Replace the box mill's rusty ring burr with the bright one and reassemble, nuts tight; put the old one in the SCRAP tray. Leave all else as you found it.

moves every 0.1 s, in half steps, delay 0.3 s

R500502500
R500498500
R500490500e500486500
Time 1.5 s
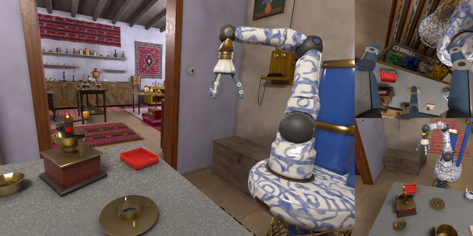C513 R549517455499600500541500409142t500418647i571541647m429541647e628467443

R500478500e500472500
R500466500e500462500
R500456500e499458499
R500450500e497456497
R500454500e499458499
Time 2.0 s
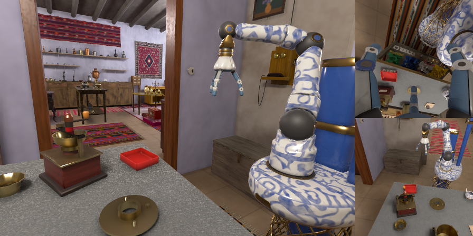C513 R549511455499600500541500409142t500418647i571541647m429541647e628462443

R500460500e499460499
R500464500e500460500
R500466500e500460500
R500462500e499458499
R500462500e499458499
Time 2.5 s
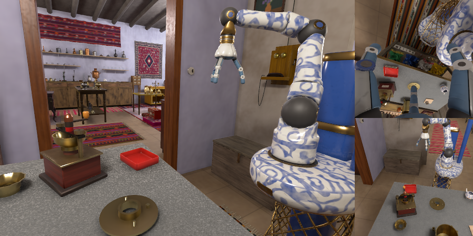C513 R549499455499600500541500409142t500418647i571541647m429541647e628451443

R499462499e500458500
R500460500e500458500
R500460500e500458500
R500460500e500458500
R500462500e500458500
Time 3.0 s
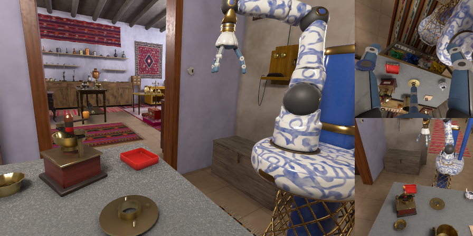C513 R549487455499600500541500409142t500418647i571541647m429541647e628439443

R500466500e500460500
R500474500e501460501
R500486500e501472501
hold
hold
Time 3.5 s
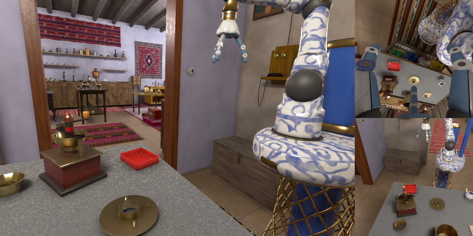C513 R549477455499600500541500409142t500418647i571541647m429541647e628428443

hold
hold
hold
B503506502
B508516506
B514529511
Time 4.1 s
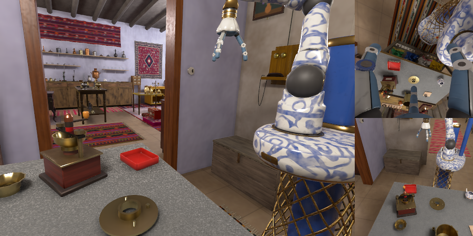C513 R549477455499600500541500409142t500418647i571541647m429541647e628427443

B520539515
B524547517
B526552519
B527555520
B526554520
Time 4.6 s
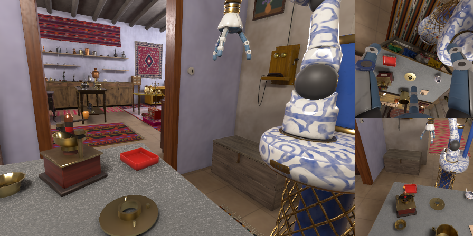C513 R546477434499600500545500411142t500418647i571541647m429541647e626427425

B524550519
B521542516
B517533512
B511522508
B504510504
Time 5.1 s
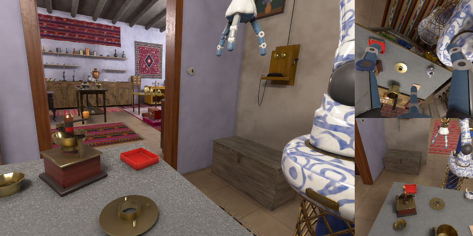C513 R545477397499600500551501414142t500418647i571541647m429541647e625427395

hold
R499502504
hold
hold
hold
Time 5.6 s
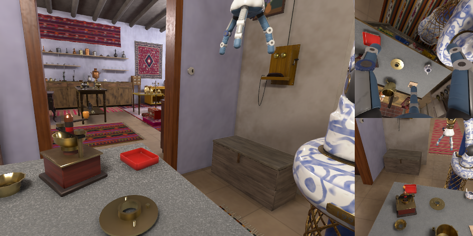C513 R545477390499600500552500415142t500418647i571541647m429541647e625427389

hold
R488514481500502500500t500505500i496498500m504498500
R474530457499504501500t500510500i491495500m509495500
R457546431499506501500t500511500i490494500m510494500
R445558412497508503500t500509500i491495500m509495500
R436564401497510506500t500507500i491495500m509495500
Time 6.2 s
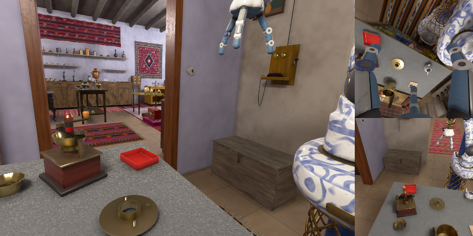C513 R543479387499600500551500414141t500422647i568539647m432539647e623425387

R437564399497512506500t500505500i491495500m509495500
R437566399495512506500t500505500i491495500m509495500
R439564404495510506500t500506500i491495500m509495500
R447556416496508504500t500508500i491494500m509495500e444484398
R459544432496508504500t500508500i491494500m509494500e458492362
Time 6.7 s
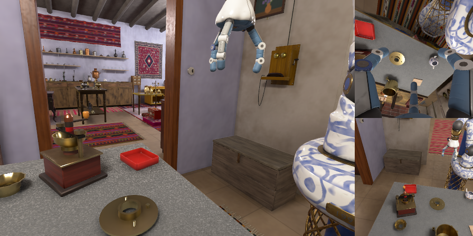C513 R528494363497600499544500410108t500435647i553531647m447530647e607418371

R462538441497506506500t500508500i490494500m510494500e463504339
R453544433497508506500t500508500i490494500m510494500e454520355
R442558418496510504500t500508500i495498500m504498500e442534382
R435568405496510504500t500509500i496498500m504498500e437542399
R437568399495510506500t500511500e442546415
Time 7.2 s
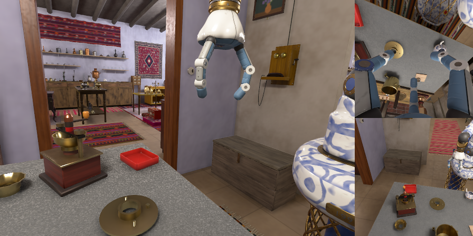C513 R515507342494600497537499407079t500447647i539522647m461522647e593418333

R437566399493512505500t500512498i483490495m517490495e447550425
R437566399493512505500t500502499i499499499m501499499e447556433
R437568399495510506500t500501500e452558440
R439568398495510506500t500499501i507504502m493504502e454562444
R439568398493512505500e452568448
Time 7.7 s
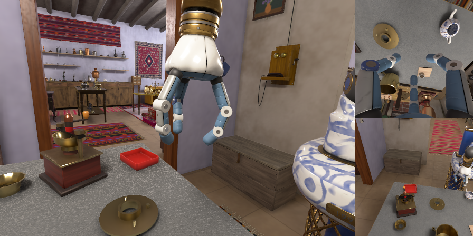C513 R498523316490599494527497404050t500463646i526515645m473515645e577432309

R439568398493512505500e454574453
R437568399493510505500e456578460
R439568398493510505500e454584464
R437568399493512505500e455590469
R437570399493512505500
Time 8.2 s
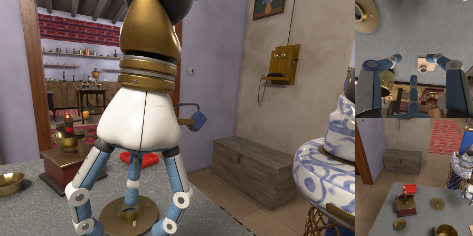C513 R481541289487599492517494402060t500462647i533519647m467519647e564452295

R439570404493510505500
R441568408495508506500
R456562427
R474550454494502503500
R486532479
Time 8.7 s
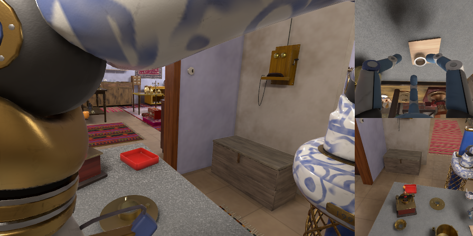C513 R465559263483598490507491401060t500462647i533519647m467519647e549481291

R492518490
hold
hold
hold
R500502500500500500500
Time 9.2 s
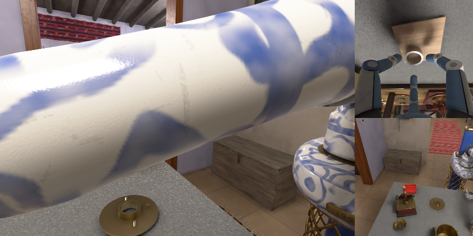C513 R459569254481598488506489401060t500462647i533519647m467519647e544492294

hold
hold
hold
hold
R501516501503500497500
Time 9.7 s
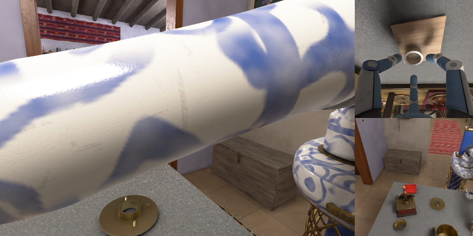C513 R459569254481597488506489401060t500462647i533519647m467519647e544492294

R502532504504500496500t500503500i497498500m503499500
R500538503t500506500i495497500m505497500
R499532501
R500520500t500506500i495497500m505497500
Rt500506500i495497500m505497500
Rt500506500i495497500m505497500
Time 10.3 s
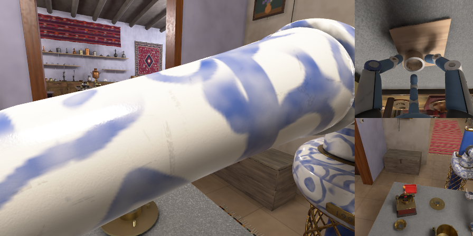C513 R459575254483598490506491401051t500467647i529516647m471517647e541499296

Rt500502499i498499499m502499499
Rt500507497i490495496m509495496
Rt500513494i483490492m517490492
Rt500517493i479487490m521488490
hold
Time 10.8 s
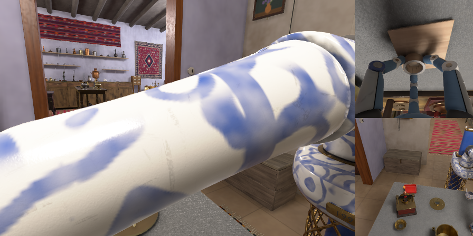C513 R459576254483598490506490401043t500471647i526515647m474515647e541499296

hold
R501490501
R506476505
R526454516e539422463
R548436530e563390452
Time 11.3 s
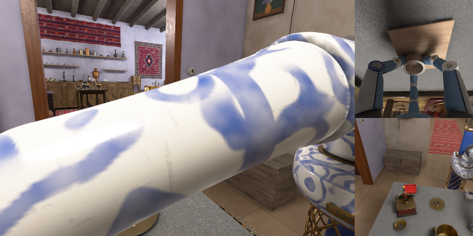C513 R459575255483598490506490401041t500472646i525515646m475514646e542498296

R570424545
R589422557
R599424563
R601428565e590384509
R602428566e590394520
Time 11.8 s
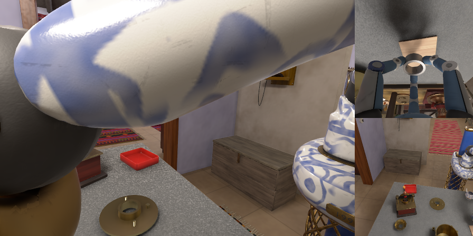C513 R474559264483598489506489401041t500472646i525515646m475514646e559469287

R601430565e588400534
R602430569e589404548
R599432569503500500500e589412560
R601432568e593418574
R601434568e592424589
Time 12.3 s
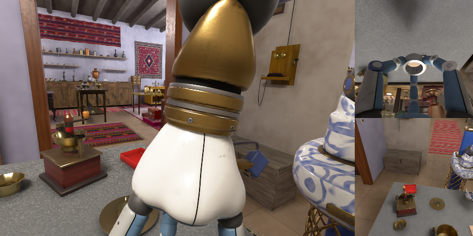C513 R501539282483598488505489401041t500472646i525515646m475514646e583439295

R583448557503500497500e573444586
R560462541e554462571
R532480521
R512494508
hold
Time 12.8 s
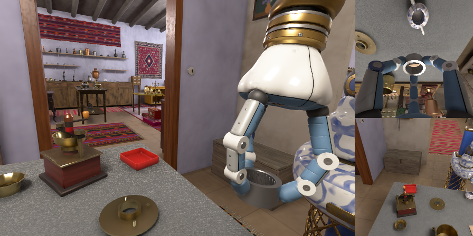C513 R525524298483598489506489401041t500472646i525515646m475514646e604421317

hold
hold
hold
hold
R499504501
hold
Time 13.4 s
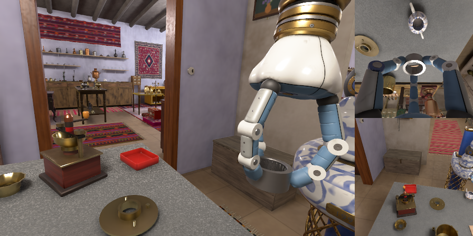C513 R526523299484598489506490401041t500472646i525515646m475514646e605421319

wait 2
B500499500
B499495500
B498488500
B498481500
B497474500
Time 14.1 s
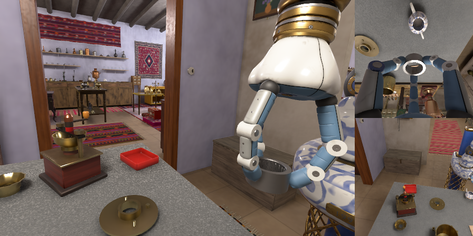C513 R526524300484598490506490401041t500472646i525515646m475514646e604421319

B496467500
B495462500
B495457500
B494453500
B494449500
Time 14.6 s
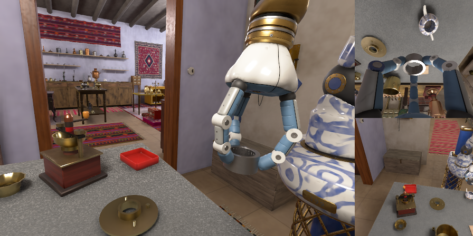C513 R520524314484598490506490401041t500472646i525515646m475514646e598421333

B493447500
B493445500
Ri480487490m520490491 B493445500
B493445500
B493446500
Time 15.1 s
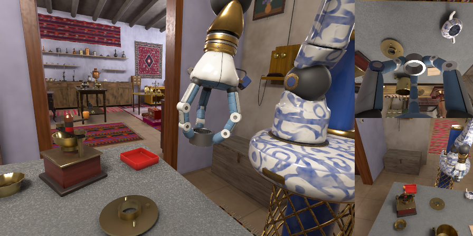C513 R508524340484598489506490401041t500472646i525515646m475514646e586421359

B494448500
B494450500
R500502497 B494454501
B495459501
B496464500
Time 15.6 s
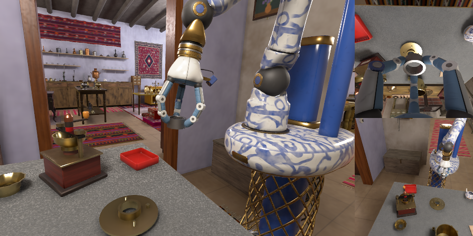C513 R496524366484598489506490401041t500472646i525514646m476515646e574421385

B496470500
B497477500
B498484500
B499490500
hold
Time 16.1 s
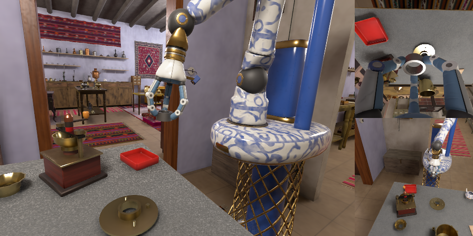C513 R488524383484598489506490401041t500472646i526514646m476515646e567421402

Ri479488490m519489492
hold
hold
hold
B501498500
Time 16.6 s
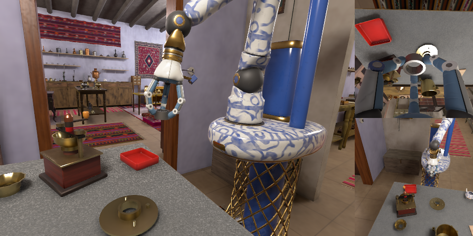C513 R487524385484598489506490401041t500472646i525514646m475515646e566421404

B504489500
B509475500
B514461500
B518452500
B519449500
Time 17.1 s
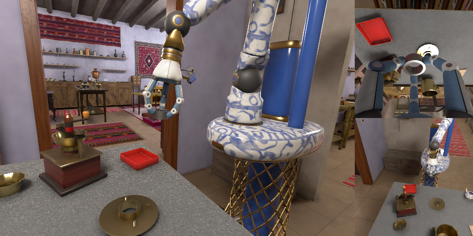C513 R484524388483598490506491401041t500472646i525514646m475514646e562421408

B519450500
B517455500
B513465500
B508478499
hold
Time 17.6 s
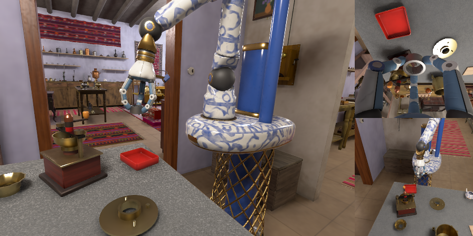C513 R461524405484598489506490401041t500472646i525514646m475514646e539421425

hold
hold
hold
hold
hold
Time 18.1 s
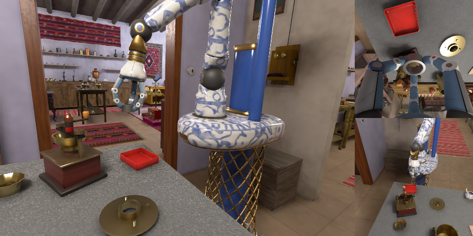C513 R456524409484598490506490401041t500472646i525514646m475514646e535421428

R498528493500532494500
R495558487500564492500
R492586479499588489500e483566385
R491600478498602490500e479588375
R491610478501608493500
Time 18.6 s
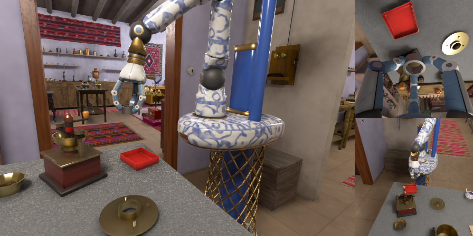C513 R456530408485599493482490402041t500472646i525515646m475514646e533425419

R492612476503608494500
R492612476504608498500e482616410
R491610478506608503500e488620424
R493606480506602505500e490616440
R495596482505586507500e490602458
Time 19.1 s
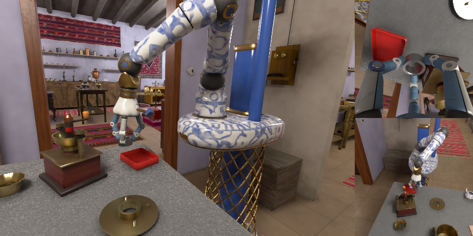C513 R453558402491599507408495462041t500472646i525515646m475514646e527453389

R495572490502552504500e491566478
R499546499500520503500
R499520501
hold
hold
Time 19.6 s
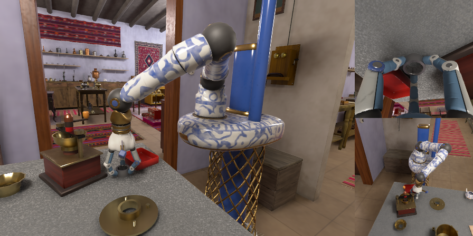C513 R452579398495599516403491524041t500472646i525514646m475514646e524477379

R500506500t500508497i489493496m510494496
R500502500t500501500i500500501m501500500
Rt500499500i501500500m499500500
Rt500499500i501501500m499501500
Rt500498500i501501500m499501500
Rt500498500i502501500m498501500
